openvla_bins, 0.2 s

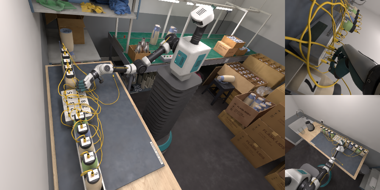R -460 -52 979, -96 25 -15, 29 74 -61, 0, tips 18 37 106, 18 58 107, 7 45 63, -10 43 55, -22 42 50. Base. Camera 870, 21 -70 -68

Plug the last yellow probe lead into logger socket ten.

127 132 131 128 128 128 0 128 129 128 128 128 128 128 128 128 128 128 128 128 128 128 128 128 128
